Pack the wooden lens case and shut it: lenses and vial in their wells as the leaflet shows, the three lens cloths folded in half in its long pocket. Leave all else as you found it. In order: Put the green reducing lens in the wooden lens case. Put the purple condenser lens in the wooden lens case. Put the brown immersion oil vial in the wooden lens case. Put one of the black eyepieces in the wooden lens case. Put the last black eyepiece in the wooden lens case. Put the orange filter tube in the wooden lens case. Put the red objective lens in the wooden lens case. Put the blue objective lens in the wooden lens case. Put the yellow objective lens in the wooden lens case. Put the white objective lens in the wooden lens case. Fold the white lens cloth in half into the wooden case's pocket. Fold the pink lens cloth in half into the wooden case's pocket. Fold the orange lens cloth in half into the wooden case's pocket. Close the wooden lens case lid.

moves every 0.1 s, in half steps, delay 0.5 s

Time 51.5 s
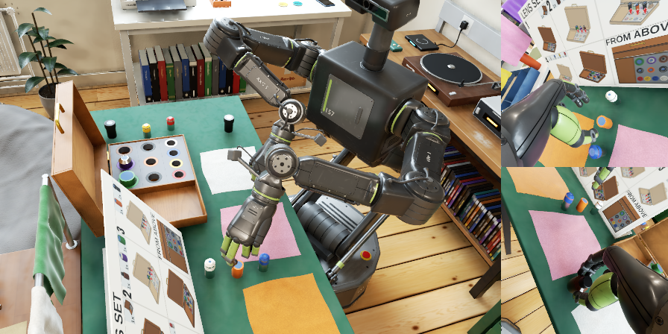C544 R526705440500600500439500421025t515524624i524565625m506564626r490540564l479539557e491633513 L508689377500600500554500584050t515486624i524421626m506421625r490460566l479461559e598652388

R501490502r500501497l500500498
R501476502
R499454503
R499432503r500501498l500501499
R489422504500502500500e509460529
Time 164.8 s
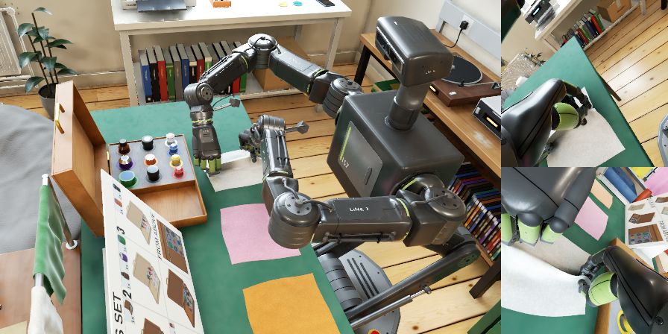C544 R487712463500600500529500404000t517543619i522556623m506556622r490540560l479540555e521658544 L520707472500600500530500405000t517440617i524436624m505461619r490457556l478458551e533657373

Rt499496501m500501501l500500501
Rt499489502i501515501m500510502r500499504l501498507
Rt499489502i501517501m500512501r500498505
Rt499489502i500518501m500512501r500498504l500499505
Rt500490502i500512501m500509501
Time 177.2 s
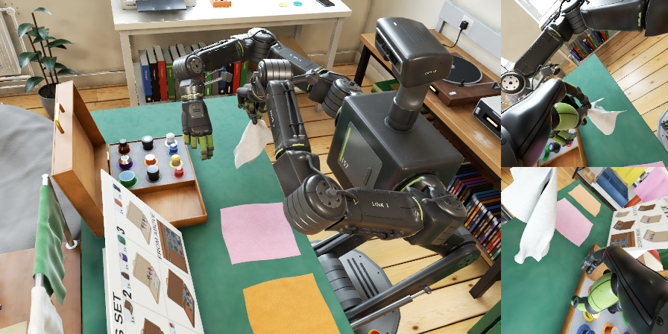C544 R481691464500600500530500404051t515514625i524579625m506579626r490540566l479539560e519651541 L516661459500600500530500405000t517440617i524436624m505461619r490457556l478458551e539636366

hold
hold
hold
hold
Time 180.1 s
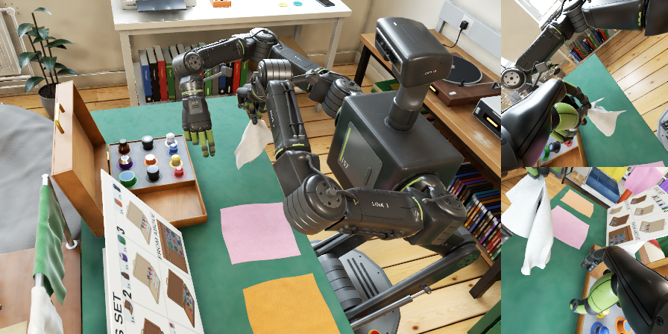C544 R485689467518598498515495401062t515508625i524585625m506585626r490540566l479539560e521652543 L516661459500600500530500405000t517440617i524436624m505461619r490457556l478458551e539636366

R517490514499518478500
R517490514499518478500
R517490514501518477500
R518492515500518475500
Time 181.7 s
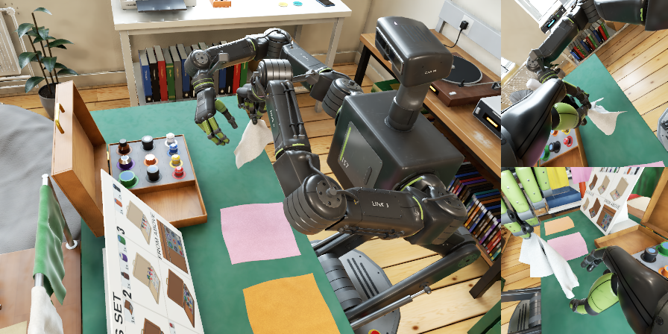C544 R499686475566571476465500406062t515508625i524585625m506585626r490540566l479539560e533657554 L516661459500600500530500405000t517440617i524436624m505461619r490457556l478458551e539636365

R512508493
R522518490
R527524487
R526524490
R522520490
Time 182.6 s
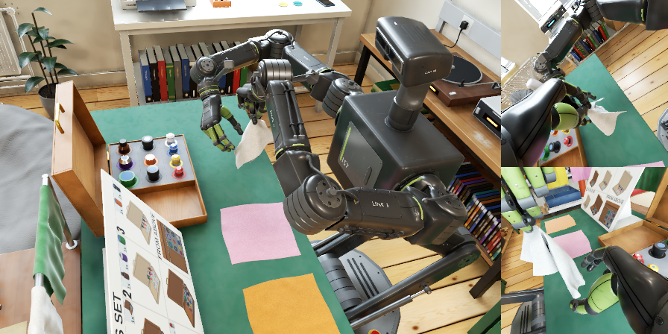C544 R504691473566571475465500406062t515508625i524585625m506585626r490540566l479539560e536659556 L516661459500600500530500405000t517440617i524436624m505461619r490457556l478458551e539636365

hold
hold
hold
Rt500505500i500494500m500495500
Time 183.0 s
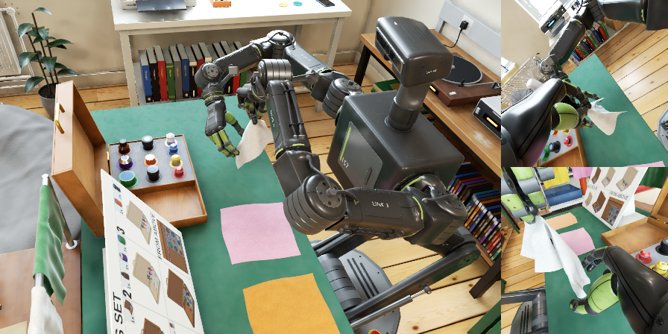C544 R506694472566571475465500406062t515508625i524585625m506585626r490540566l479539560e537659557 L516661459500600500530500405000t517440617i524436624m505461619r490457556l478458551e539636365

hold
Rt500505500i500495500m500495500
Rt500504500i500495500m500495500
Rt500504500i500495500m500495500
Rt500504500i500495500m500495500
Rt500504500i500495500m500495500
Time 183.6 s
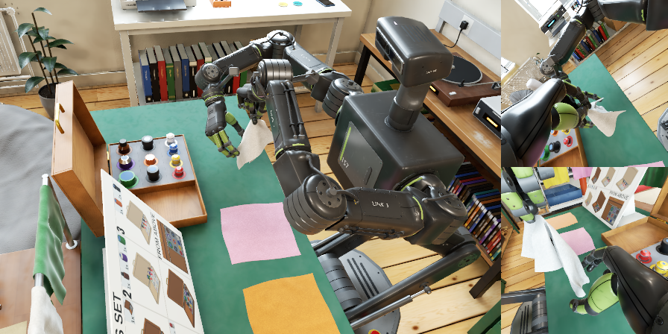C544 R506694472566571475465500406057t515510625i524582625m506583626r490540566l479539560e537659557 L516661459500600500530500405000t517440617i524436624m505461619r490457556l478458551e539636365

Rt500504500i500495500m500495500
Rt500504500i500495500m500494500
Rt500505500i500495500m500494500
Rt500505500i500495500m500494500
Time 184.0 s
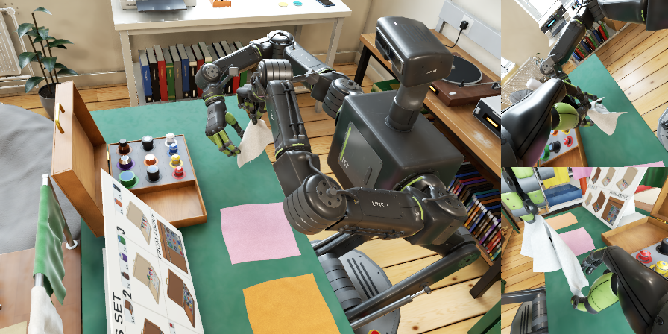C544 R506694472566571475465500406046t515515625i524576625m506576626r490540566l479539560e537659557 L516661459500600500530500405000t517440617i524436624m505461619r490457556l478458551e539636365

Rt500505500i500495500m500494500
Rt500505500i500495500m500494500
Rt500506500i500495500m500494500
Rt500506500i500495500m500494500
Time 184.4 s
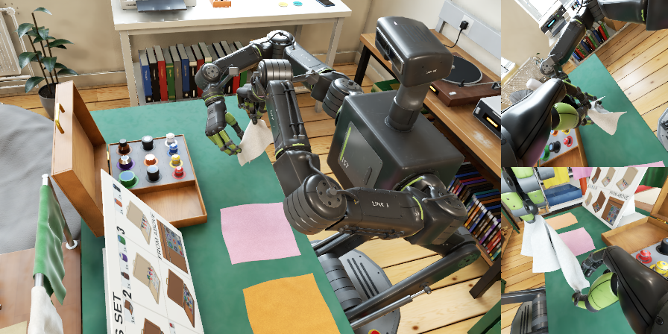C544 R506694472566571475465500406035t515520625i524569625m506570626r490540566l479539560e537659557 L516661459500600500530500405000t517440617i524436624m505461619r490457556l478458551e539636365

Rt500506500i500495500m500494500
Rt500506500i500495500m500494500
Rt500506500i500495500m500494500
Rt500506500i500495500m500494500
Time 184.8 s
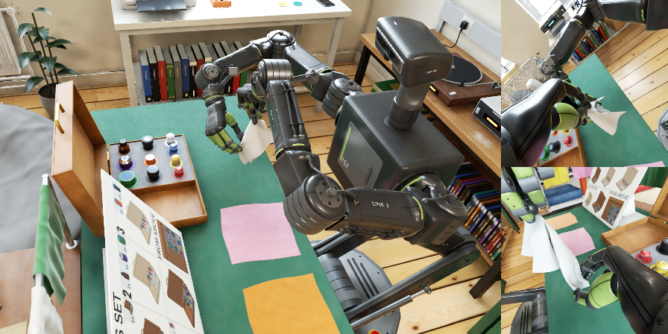C544 R506694472566571475465500406022t515526625i524563625m506562626r490540566l479539560e537659557 L516661459500600500530500405000t517440617i524436624m505461619r490457556l478458551e539636365

Rt500506500i500494500m500494500
Rt500506500i500494500m500495500
Rt500508500i499494499m500496499
Rt500509499i499494499
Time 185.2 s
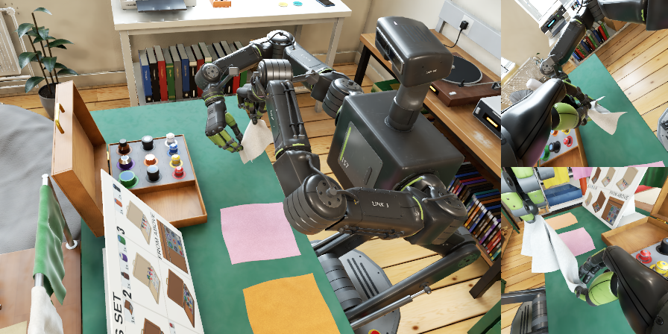C544 R506694472566571475465500406008t515533625i524557626m506555626r490540566l479539560e537659557 L516661459500600500530500405000t517440617i524436624m505461619r490457556l478458551e539636365

Rt501510497m499494497
Rt502524491i496489495m498488493r500500497l500500498
Rt504536484i494484493m498482489 Lt502489493
Rt505540482i493482492m499481488r500500497l501500497 Lm500502499
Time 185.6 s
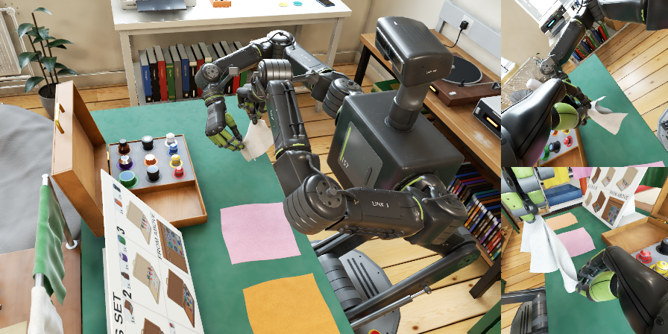C544 R506694472566571475465500406000t515537626i525551626m507550627r490540566l479539560e537659557 L516661459500600500530500405000t517440617i524436624m505461619r490457556l478458551e539636365

Ri494483492r500500497
Rr500500497l501500498
Rt505539481r500500497l500500498 Lt501491495i498510497m500501499r500499499l500499500
Rr500500497l500500498 Lt500499499i499505499m500498501r500499498l500499498
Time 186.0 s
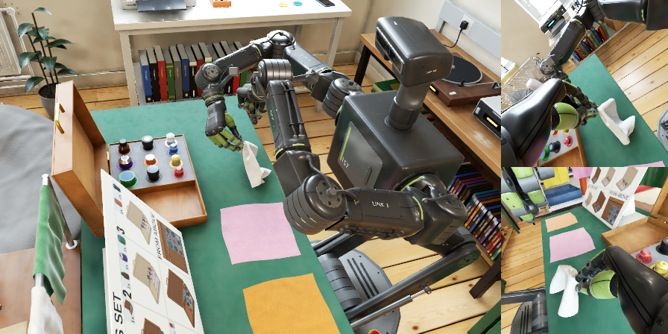C544 R506694472566571475465500406000t513539626i524549625m503550627r490540565l479539559e537659557 L516661459500600500530500405000t517439617i524437624m505461619r490457556l478458551e539636365

Rl500500498 Lt499507502i499501500m500494503r500499498
Rr500501497l500501498 Lt498515505i500497501m500491505r500499498l500499498
Rl500501498 Li500497501m500491504r500500501l501501502
Rl500501498 Lr500501504l501502504
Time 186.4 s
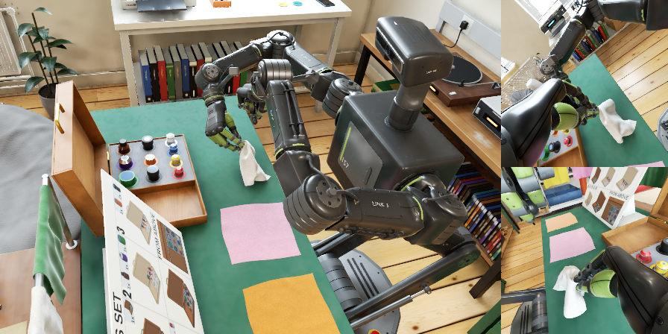C544 R506694472566571475465500406000t514540626i525548625m506550627r490540561l479540555e537659557 L516661459500600500530500405000t517440617i524437624m505461619r490457555l478458551e539636365

Rr499501499 Lt497510504i500503501m501494503r500504512l502504511
Rr499501499l500501499 Li500506500
Li500507500
Rr500501499 Li500508499m500496501r500500502
Li500507499
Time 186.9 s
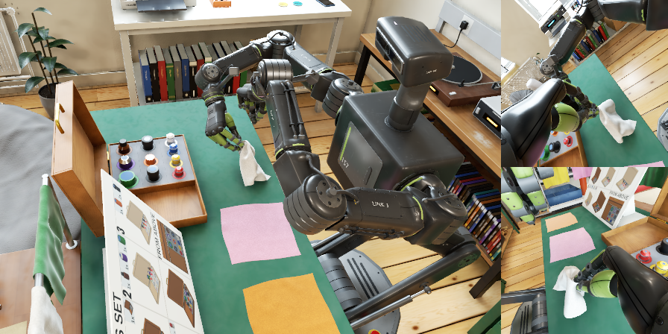C544 R506694472566571475465500406000t514540626i525548625m506550627r490541558l479540552e537659557 L516661459500600500530500405000t517450620i524434626m505454622r490456555l478458550e539636365

Rr500501499 Li500507499
Lt498507501i499506500
Lt498504500i499503500m500497501
Lt499495498i499502499m500501499r500500499l500499499
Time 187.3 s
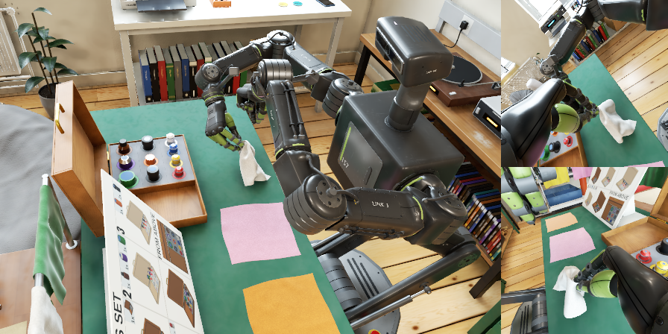C544 R506694472566571475465500406000t514540626i525548625m506550627r490542557l478542551e537659557 L516661459500600500530500405000t517453622i524440626m506452624r490460566l479461560e539636365

Lt501482492i498507496m499507496r500500497l500500498
Lt504472486i497512494m499513493l500500497
Lt503479490i498509496m500510495r500500497l501500497
Lt502489496i499505498m499505498r500500497
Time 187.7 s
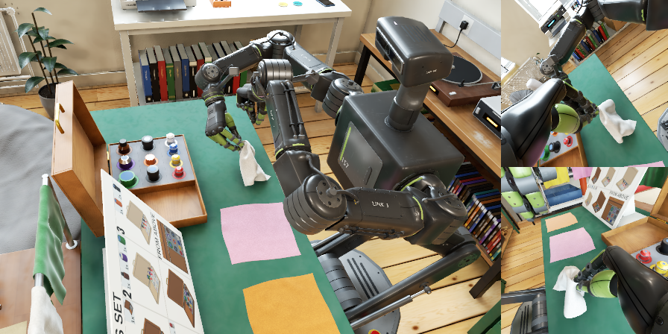C544 R506694472566571475465500406000t514540626i525548625m506550627r490543556l478542551e537659557 L516661459500600500530500405000t516459624i524447626m505449624r490460566l479461560e539636365

Lt499498499i500501500m497500500r500500497l501499497
R501494497501498502500 L502498495t500502500i500498500m499497501l500500498
R496490497500496504500 L503498489t499514501i501490501m500487502r500500501l500500501
R491484496500494509500 L508498482t499527502i501481501m500478502r500499504l500501503
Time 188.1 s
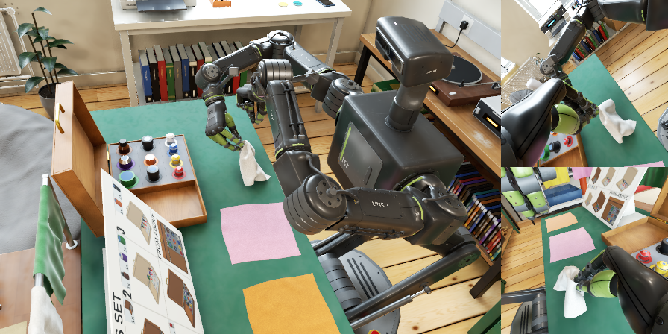C544 R506694472566571475465500406000t514540626i525548625m506550627r490543556l478542551e537659557 L516661459500600500530500405000t516454622i523448625m508450624r490460563l479461557e539636365

R486478492501490513500 L511498474t499530502i501476501m500476501r500500504l500501503
R483474489501486518500 L511500466i499483500m501482500
R480472488502486520500e480480484 L511500462i499491499r500500502l500500502
R478470489501486518500 L511500462498500505500t500503500
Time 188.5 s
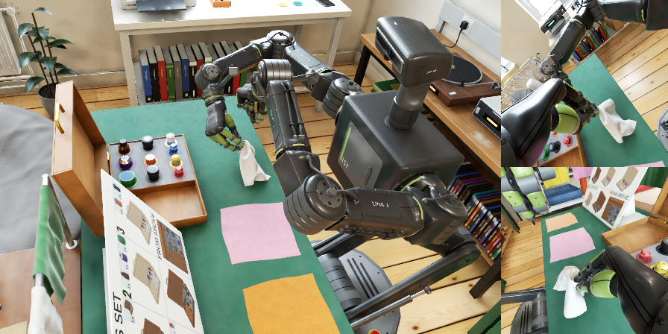C544 R506693471566571476466500406000t514540626i525548625m506550627r490543556l478542551e536659556 L516661458500600500530500405000t516455622i524446625m505448624r490460560l479461554e539637365

R481470490501484518500 L514500463496502514500
R481470490500484521500 L516500464493502520500t500499500
R483468489500486521500 L516500464492500523500i499500500m500501499
R482468487502486520500 L515500464492498523500
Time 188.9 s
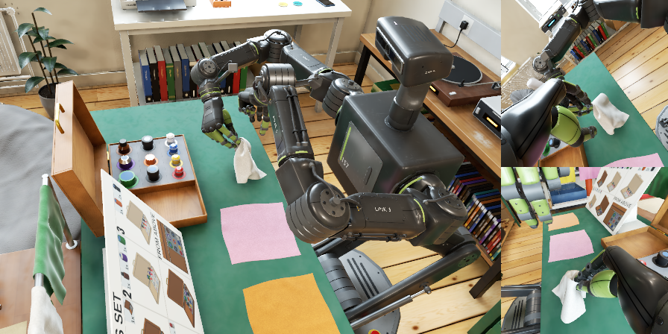C544 R502689470560578481473497404000t514540626i525548625m506550627r490543556l478542551e532656553 L518662453500600500530500405049t515485624i525422626m506422626r490460564l479462558e541638359

R482470487502484520500 L514502463494500522500
R483470486501484518500 L512506464494500522500e525488466
R483468486501486518500 L510510465494500522500
R485468485500486521500 L508514466492500523500
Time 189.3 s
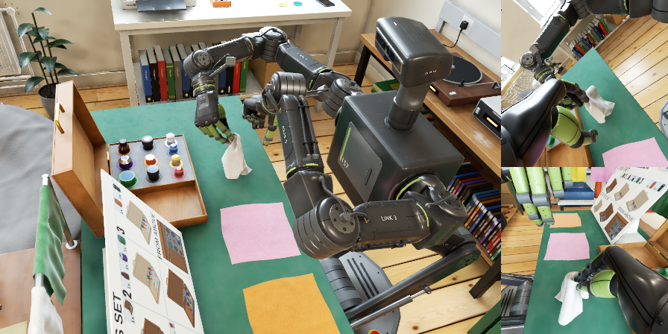C544 R497683469550586487485494401000t514540626i525548625m506550627r490543556l478542551e527653549 L520662445489599497529500404051t514486624i524420625m506420626r490460565l479461559e544637351

R486470487500484521500 L505518468492500523500
R487468484501484518500 L501522472494500522500
R487468484501486518500 L498528476494500522500
R487470484502486520500 L497530479494500522500
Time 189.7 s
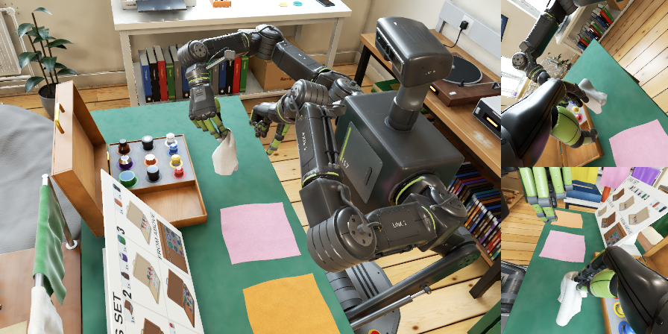C544 R492677466539592493497494400000t514540626i525548625m506550627r490543556l478542551e523649544 L522663437473596492530500405050t515486624i523420625m506421625r490460565l479461559e550634344

R488470486502486520500e492476482 L495530482492500523500
R487468484500486521500 L493532483492500523500
R487468484500484521500 L493534483495500523500
R488470486501486518500 L494530485494500522500
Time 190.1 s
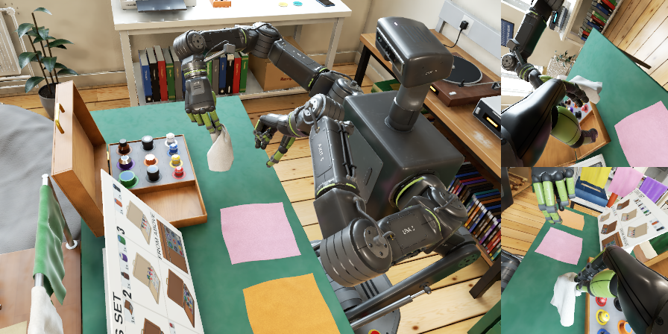C544 R488671464526597497509494401000t514540626i525548625m506550627r490543556l478542551e520646540 L521668430457590487530500405050t515486624i523420625m506421625r490460565l479461559e553636338

R491476487502488515500 L495524487495500519500
R492480490500490512500 L497518490496500514500
R496484493500494509500 L499514494498500508500
R498490496 L500506496498500505500
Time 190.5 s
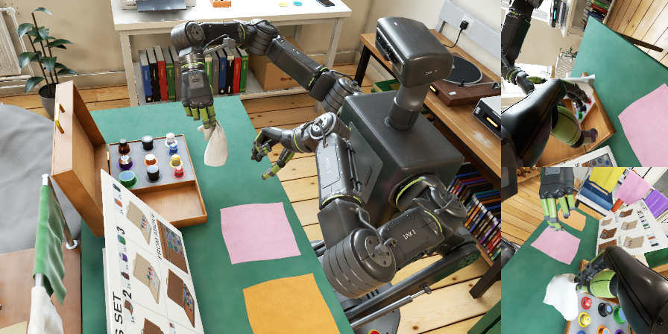C544 R484665461511599499520497402000t514540626i525548625m506550627r490543556l478542551e518641535 L519675426443580482530500405050t515486624i523420625m506421625r490460565l479461559e554639336

R501494497499498503500 L501502497
hold
hold
hold
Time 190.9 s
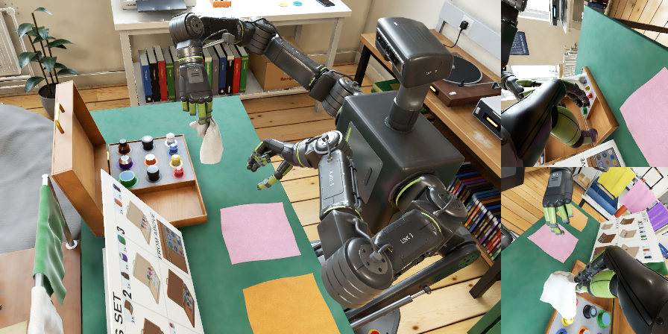C544 R482661459501600500529499404000t514540626i525548625m506550627r490543556l478542551e516639532 L517679424434572480530500404050t515486624i523420625m506421625r490460565l479461559e553642335

hold
hold
L499496503499506503500t500505500i500495500m500495500
L496496509499512503500t500509500i500491500m500491500
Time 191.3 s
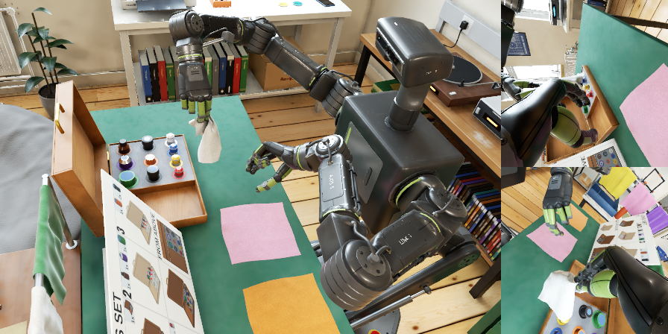C544 R481660458500600500530500405000t514540626i525548625m506550627r490543556l478542551e516639532 L517680424433571479530500404050t515486624i523420625m506421625r490460565l479461559e553643335

L489494517502518504500
L486492524502522504500
L484490529500526504500
L482490530500528504500
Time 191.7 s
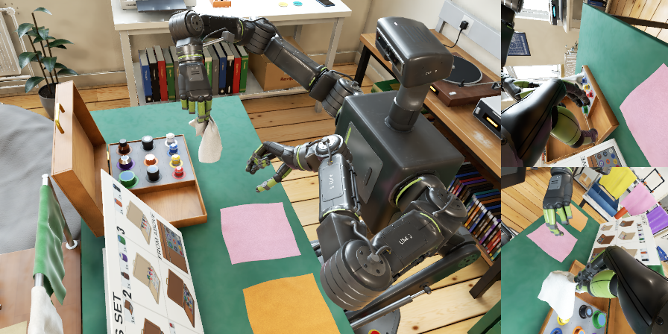C544 R481660458500600500530500404000t514540626i525548625m506550627r490543556l478542551e516639532 L517680424432570480528500404052t514487624i523419625m506420625r490460565l479461559e553643335

L481490531501530506500
L481492531500530504500e496500502
L482492530500530504500e497494506
L482490530502530504500
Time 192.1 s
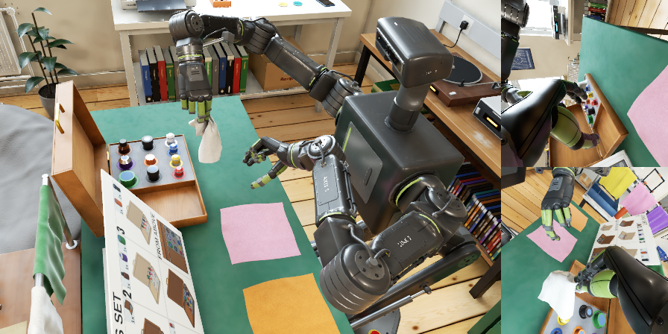C544 R481660458500600500530500404000t514540626i525548625m506550627r490543556l478542551e516639532 L514679430428569491513501401068t514495624i523411625m506412625r490460565l479461559e553645334

L481490531502530504500
L480490529501530506500
L479494528501528506500
L478498526500528504500
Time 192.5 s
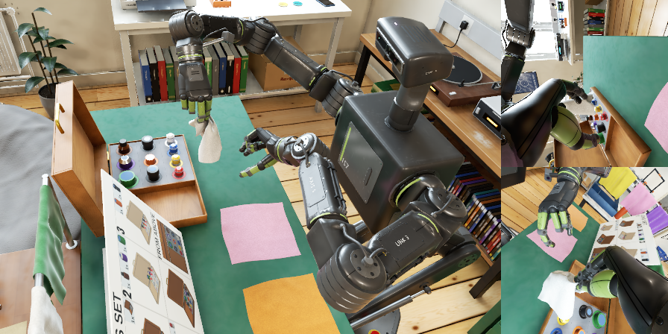C544 R481660458500600500530500404000t514540626i525548625m506550627r490543556l478542551e516639532 L509677437426566507491501400068t514495624i523411625m506412625r490460565l479461559e552645335

L479504521500526504500
L483508514503522505500
L488508507502514504500
R504498498 L492506502501510502500
